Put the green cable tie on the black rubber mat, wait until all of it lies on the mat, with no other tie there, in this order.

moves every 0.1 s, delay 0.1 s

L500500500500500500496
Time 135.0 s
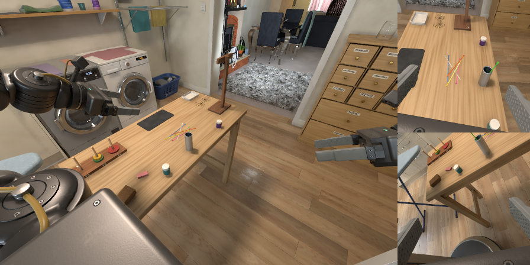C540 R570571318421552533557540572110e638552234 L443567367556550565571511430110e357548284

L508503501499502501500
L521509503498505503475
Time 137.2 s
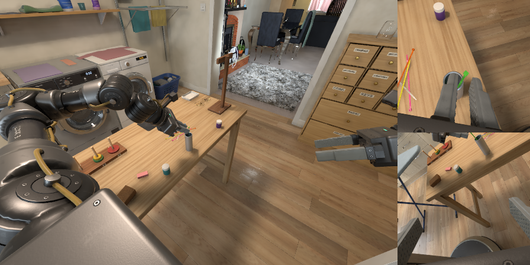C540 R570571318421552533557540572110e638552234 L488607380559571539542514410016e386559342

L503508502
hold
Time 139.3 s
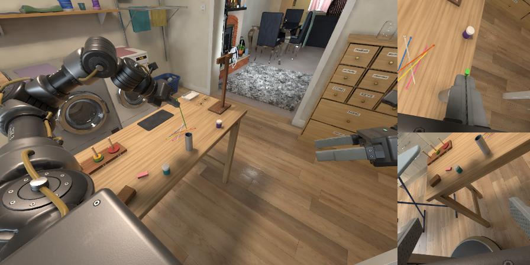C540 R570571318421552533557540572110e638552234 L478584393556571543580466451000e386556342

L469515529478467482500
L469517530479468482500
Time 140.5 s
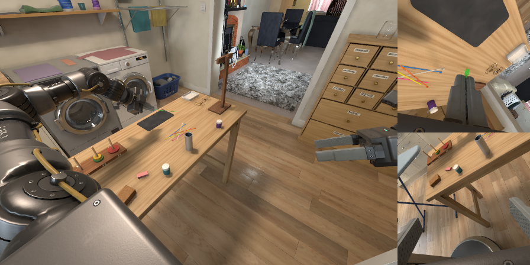C540 R570571318421552533557540572110e638552234 L441611428548571551490446584000e380556336

L484524515482468479500
L485524513484469480500
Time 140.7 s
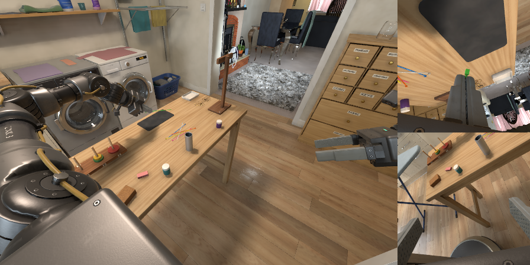C540 R570571318421552533557540572110e638552234 L437616432546572552463462585000e382558338

L487526511485472482500
L490527509487477485500
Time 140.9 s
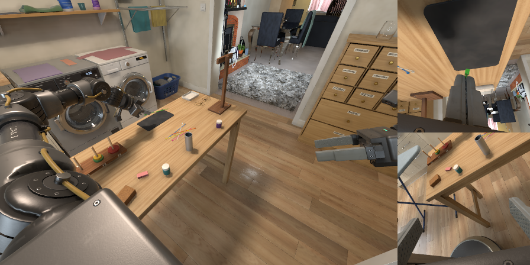C540 R570571318421552533557540572110e638552234 L434621435545571554440479577000e383559339

L494528506492484490500
L497527503496492495500e505507504
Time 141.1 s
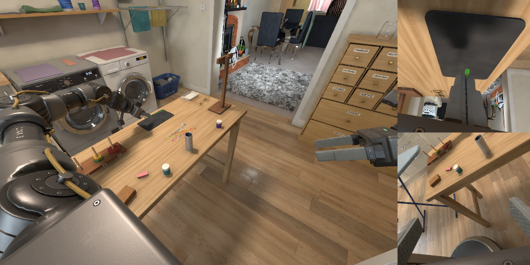C540 R570571318421552533557540572110e638552234 L431627437544572554426494567000e384562340

L499520501499497498500e504505504
L500513500e502503501
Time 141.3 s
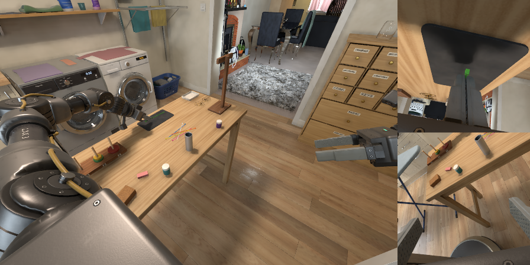C540 R570571318421552533557540572110e638552234 L431633437543572555422500562000e385564341

L500508499
hold
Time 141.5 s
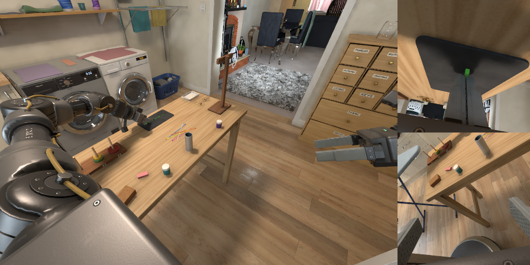C540 R570571318421552533557540572110e638552234 L431636438543571555421500561000e386564342

hold
hold
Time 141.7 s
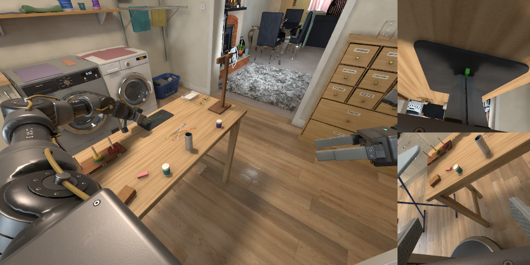C540 R570571318421552533557540572110e638552234 L431636438543571555421500561000e386564342

L500500499500500500520
hold
hold
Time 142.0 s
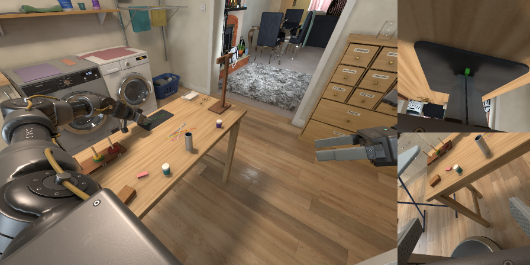C540 R570571318421552533557540572110e638552234 L431636438543571555421500561000e386564342

hold
hold
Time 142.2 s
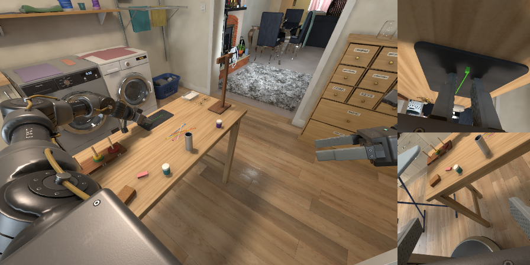C540 R570571318421552533557540572110e638552234 L431636438543571555421500561020e386564341

hold
L500494500500500500506
L499483499
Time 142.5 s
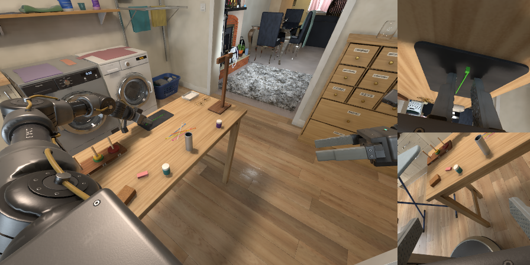C540 R570571318421552533557540572110e638552234 L431636438543571555421500561020e386564341

L496470495500500500528
L493460489
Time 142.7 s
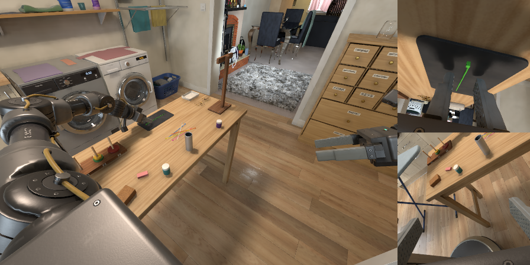C540 R570571318421552533557540572110e638552234 L431634437543571555421500561026e385563341

L488456484500500500536
L484458479
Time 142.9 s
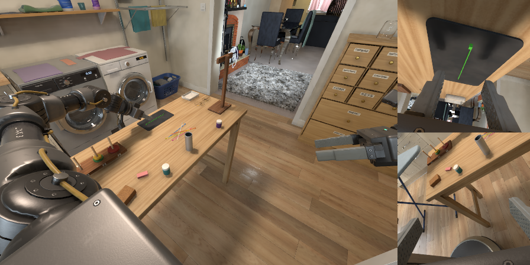C540 R570571318421552533556540572110e638552234 L429626435543571555421500561054e382559338

L483465478500500500512
L485473480
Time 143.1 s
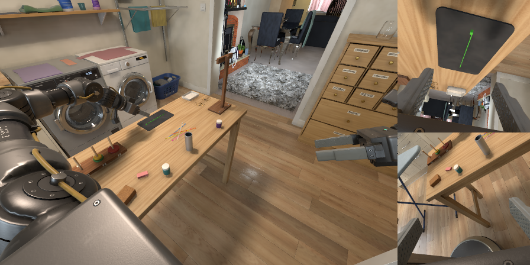C540 R570571318421552533556540572110e638552234 L426617431543571556421500561076e378555334

L489484486
L495493494
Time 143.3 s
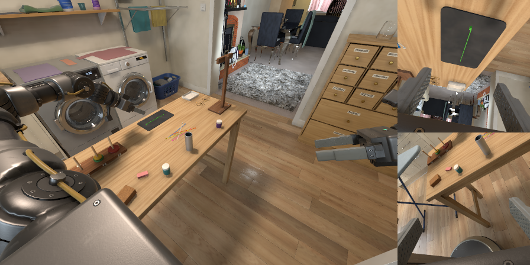C540 R570571318421552533556540572110e638552234 L423611427543571556421500561080e375550329

hold
hold
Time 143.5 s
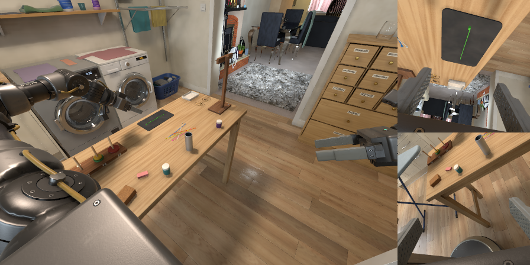C540 R570571318421552533556540572110e638552234 L421609426543571556421500561080e373549327

hold
hold
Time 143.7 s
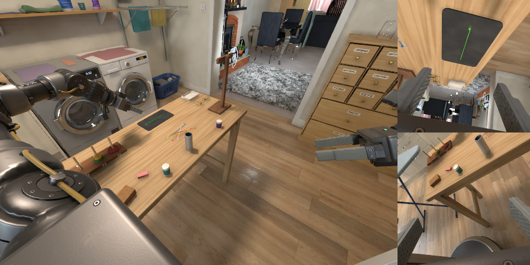C540 R570571318421552533557540572110e638552234 L421609426543571556421500561080e373549327

hold
hold
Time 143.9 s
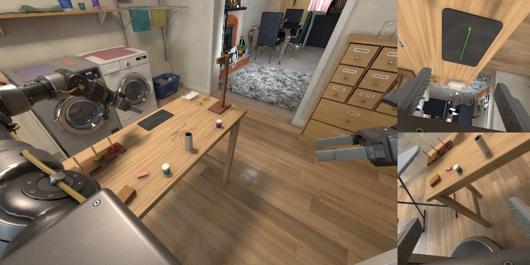C540 R570571318421552533557540572110e638552234 L421609426543571556421500561080e373549327

hold
hold
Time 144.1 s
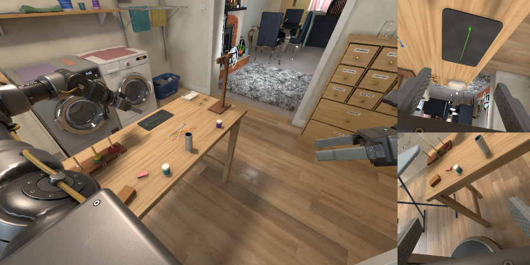C540 R570571318421552533557540572110e638552234 L421609426543571556421500561080e373549327

hold
hold
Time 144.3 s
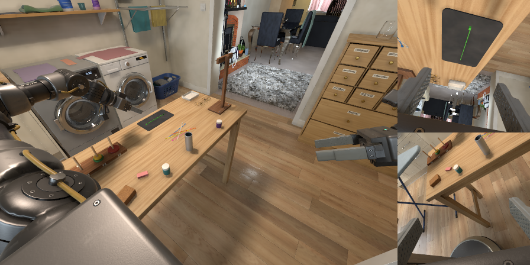C540 R570571318421552533557540572110e638552234 L421609426543571556421500561080e373549327

hold
hold
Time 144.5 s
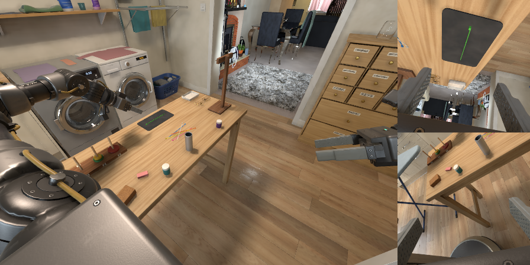C540 R570571318421552533557540572110e638552234 L421609426543571556421500561080e373549327

done
